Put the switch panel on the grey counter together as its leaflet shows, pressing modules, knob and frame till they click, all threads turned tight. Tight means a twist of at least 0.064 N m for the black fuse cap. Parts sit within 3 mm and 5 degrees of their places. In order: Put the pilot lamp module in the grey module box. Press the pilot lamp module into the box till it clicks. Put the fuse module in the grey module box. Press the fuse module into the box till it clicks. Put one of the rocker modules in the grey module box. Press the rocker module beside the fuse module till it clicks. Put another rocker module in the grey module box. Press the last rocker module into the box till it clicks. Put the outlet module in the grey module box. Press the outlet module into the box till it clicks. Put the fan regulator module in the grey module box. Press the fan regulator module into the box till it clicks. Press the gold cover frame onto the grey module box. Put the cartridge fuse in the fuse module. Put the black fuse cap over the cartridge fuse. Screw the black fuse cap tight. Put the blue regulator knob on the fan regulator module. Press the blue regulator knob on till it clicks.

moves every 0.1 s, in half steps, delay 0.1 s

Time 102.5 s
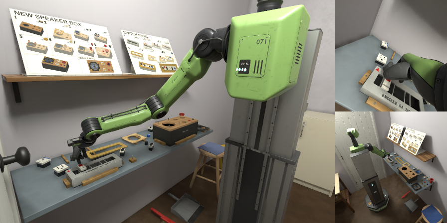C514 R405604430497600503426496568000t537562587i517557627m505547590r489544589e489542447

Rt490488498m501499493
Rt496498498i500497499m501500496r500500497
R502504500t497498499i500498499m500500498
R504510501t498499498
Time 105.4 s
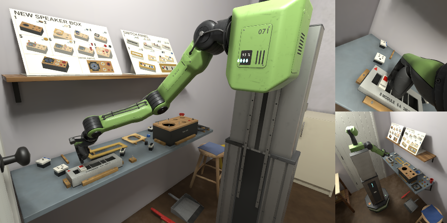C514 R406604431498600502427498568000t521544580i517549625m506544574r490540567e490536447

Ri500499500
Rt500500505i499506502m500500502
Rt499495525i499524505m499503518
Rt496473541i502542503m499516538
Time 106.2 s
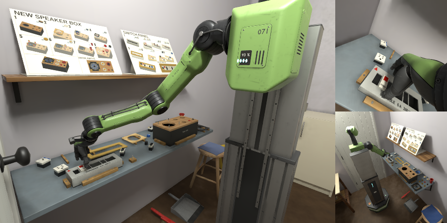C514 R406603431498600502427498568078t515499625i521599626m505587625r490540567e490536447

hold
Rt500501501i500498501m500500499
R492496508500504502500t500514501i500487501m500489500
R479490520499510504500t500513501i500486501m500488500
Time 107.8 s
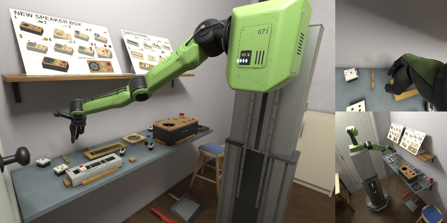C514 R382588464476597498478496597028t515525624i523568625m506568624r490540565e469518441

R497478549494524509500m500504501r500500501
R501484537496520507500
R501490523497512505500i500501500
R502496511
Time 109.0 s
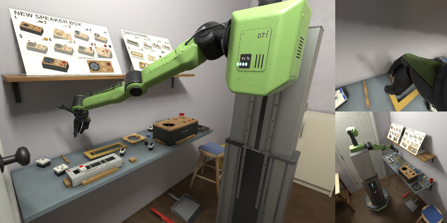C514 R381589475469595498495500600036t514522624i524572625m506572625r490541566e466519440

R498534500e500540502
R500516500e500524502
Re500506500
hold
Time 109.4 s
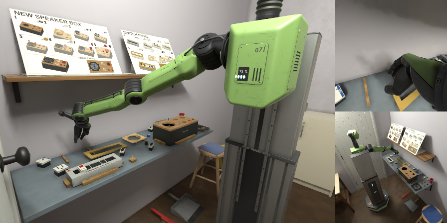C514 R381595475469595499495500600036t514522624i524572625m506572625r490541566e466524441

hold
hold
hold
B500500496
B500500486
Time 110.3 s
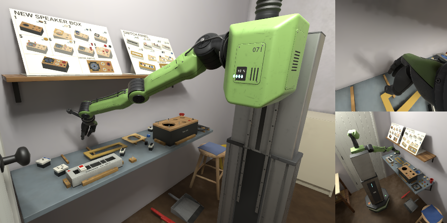C514 R389595493469595502506500600036t514522624i524572625m506572625r490541566e472524453

B500500433
B500500427
B500500424
R500500502 B500500424
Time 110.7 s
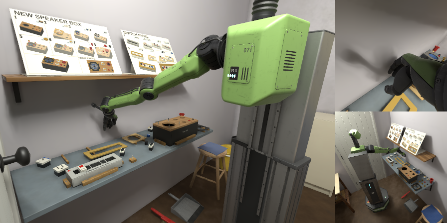C514 R412595531470595508526500597036t514522624i524572625m506572625r490541566e485524476

B500500425
B500500428
B500500433
B500500440
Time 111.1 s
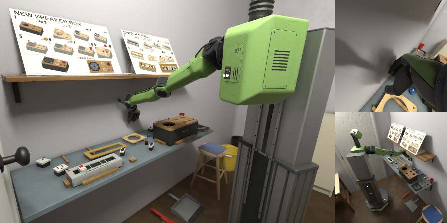C514 R440595562472595514544500590036t514522624i524572625m506572625r490541566e498523491

R499500498 B500500450
R499500496 B500500461
R497498497 B500500472
R497498497 B500500484
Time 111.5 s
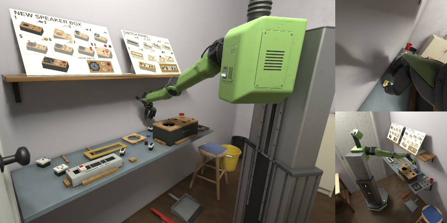C514 R467595582474595518558500582036t514522624i524572625m506572625r490541566e513523502

R496498497
hold
R499500498
hold
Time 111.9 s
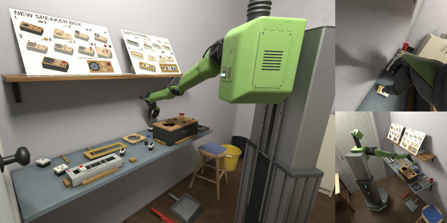C514 R472595585475595519560500580036t514522624i524572625m506572625r490541566e516524504

hold
R496484500500502500500
R489470501500506500500
R491476500
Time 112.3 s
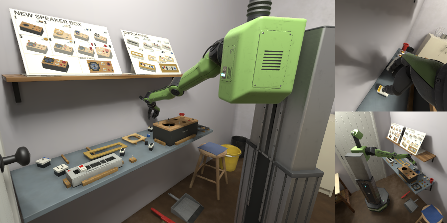C514 R471593585475595519561500579036t514522624i524572625m506572625r490541566e516523504

hold
hold
hold
hold
hold
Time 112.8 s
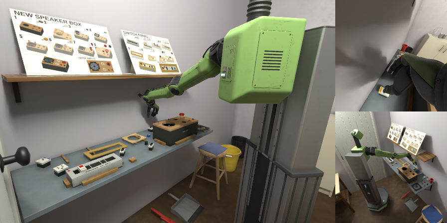C514 R470591585476595519562500578036t514522624i524572625m506572625r490541566e516523505

R503498501
hold
hold
R500500500
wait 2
R500508500e500508500
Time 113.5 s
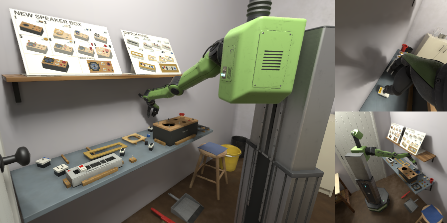C514 R470591585476595519562500578036t514522624i524572625m506572625r490541566e516522505

R500522500e500524500
R500538500e500538500
R500548500e499544498
R500558500e499548498
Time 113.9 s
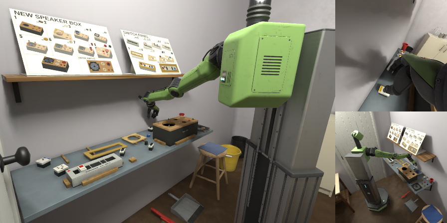C514 R470597585476595519562500578036t514522624i524572625m506572625r490541566e516530505

R499552498e499546498
R498546501e500546500
R498544501e500544500
R498544501e500544500
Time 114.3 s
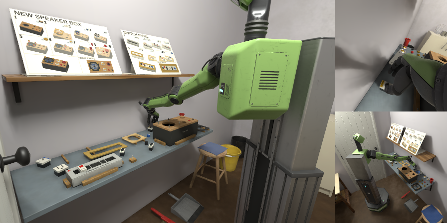C514 R470608585475595519562501578036t514522624i524572625m506572625r490541566e516540504

R498542501e500544500
R498532501e501542502
R500516500e501526502
hold
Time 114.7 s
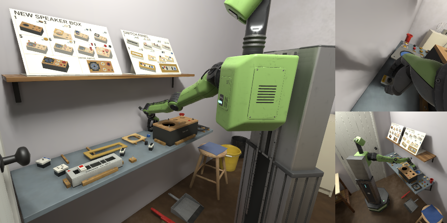C514 R470616585476595519562500578036t514522624i524572625m506572625r490541566e516548505

hold
hold
hold
R500502500
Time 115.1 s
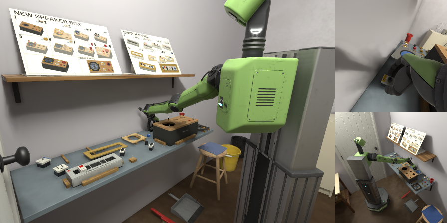C514 R470616585476595519562500578036t514522624i524572625m506572625r490541566e516548505

R500502500500498500500
R499502498
hold
hold
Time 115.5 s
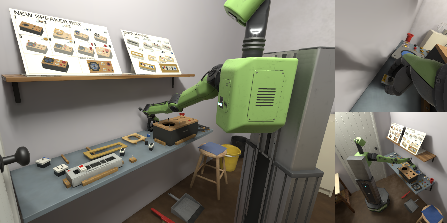C514 R470617585476595519562500579036t514522624i524572625m506572625r490541566e516548505

hold
Rt501508500i500492500m500491500
Rt501512500i500488500m500488500
Rt501504499i500498499m500498499
Rt501517495i499493498m500493497r500500498
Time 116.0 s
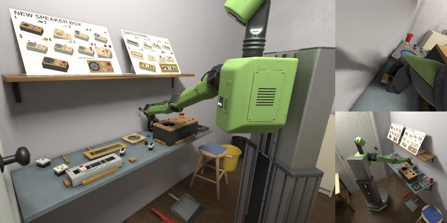C514 R470617585476595519562500579022t515528624i524565626m506565626r490541566e516548505

Rt503533487i498486495m499486493r500500497
Rt505540480i497478492m499479490
Rr500500497
Rt505539479i496477491m499478489r500500497
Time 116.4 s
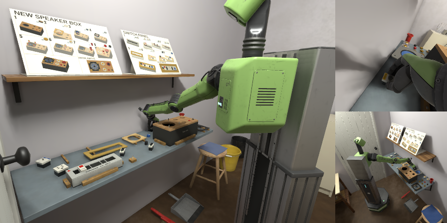C514 R470617585476595519562500579018t515532623i524565625m507565625r490541563e516548505

hold
Rt505538481i497478492r500500497
Rt506537482i497482493m493480491
R500496500t507534484i497485494m493481492r500501497
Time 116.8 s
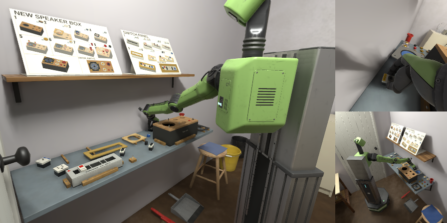C514 R470617585476595519562500579017t513531624i525562625m512564624r490541559e516548505

R500486500t508532486i497486495m495483493e500486500
R500470500t507530487m500485494e500470500
R501456497i498485495m501486494r499501499e500460500
R501446497t503529488e503456501
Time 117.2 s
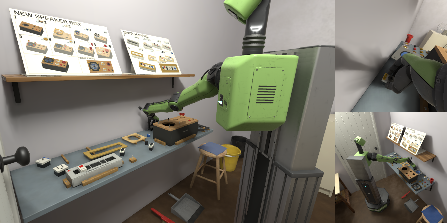C514 R470614585476595519562500579018t516530624i524564625m506563625r490542557e516545505

R502446499r500501499e501454502
R502450499e501454502
R502454499e500456500
R502452499e500456500
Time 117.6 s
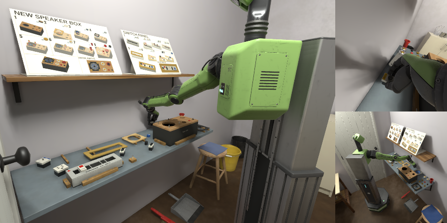C514 R470601585476595519562500578018t516530624i523564625m507563625r490543556e516532505

R501452497e500456500
R501454497t502530487e500456500
R502460499e499458498
R502470499e499460498
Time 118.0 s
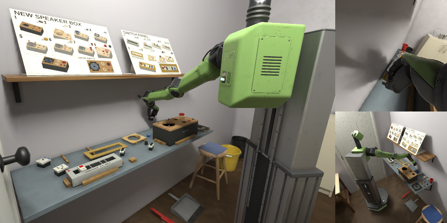C514 R470592585476595519562500578018t516531624i523564625m507563625r490543556e516525505

R501484497e499478498
hold
hold
hold
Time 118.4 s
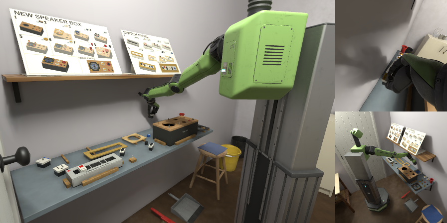C514 R470588585476595519562500579018t516531624i523564625m507564625r490543556e516520505

hold
R500498504503492496500
R502500508506484495500
R502502513510478493500
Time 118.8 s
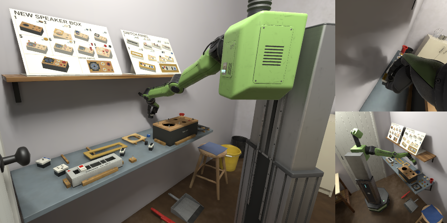C514 R470588585476595519560499580018t516531624i523564625m507564625r490543556e517520505

R500502513509474491500
R499502512511470490500
R500502509511470490500
R498502505510470489500
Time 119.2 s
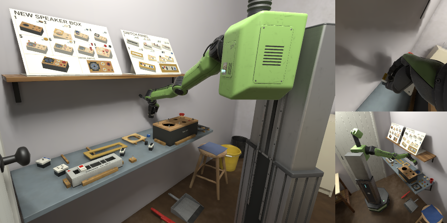C514 R470589588478595522543489590018t516531624i523564625m507564625r490543556e522523506

R497502504510470489500
R497504499510470489500
R498504496510470489500
R497504495510470489500
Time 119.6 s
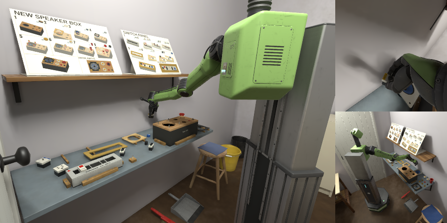C514 R470590589481595524520480596018t516531624i523564625m507564625r490543556e529526508

R497506493510470489500
R497506490508470489500
R498508487507470488500
R498508486507470488500
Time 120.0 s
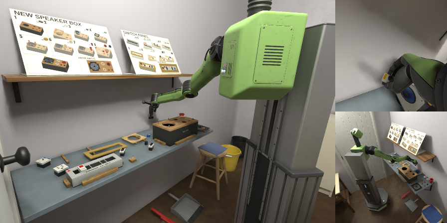C514 R470591587484595527496472596018t516531624i523564625m507564625r490543556e536527509

R498508483507470488500
R499510480507470488500
R500512478507470488500
R501512475507470488500
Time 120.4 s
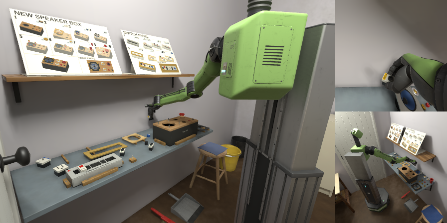C514 R470593583487595530469468589018t516531624i523564625m507564625r490543556e544528511

R502512472507470488500
R503514470507470488500
R505516469507470488500
R505514473504474489500
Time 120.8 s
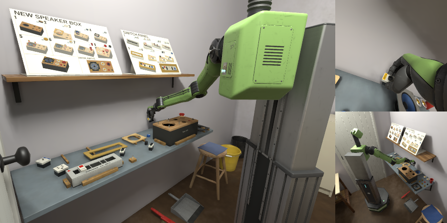C514 R470596577489594532446468578018t516531624i523564625m507564625r490543556e550527513

R503510479503482492500
R502506486
R501504493500496500500
R502502499500498500500
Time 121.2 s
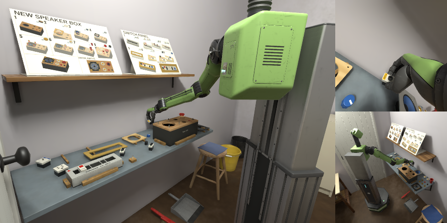C514 R471597574491594533437469571018t516531624i523564625m507564625r490543556e552527513

hold
E497500
E481500
E451501
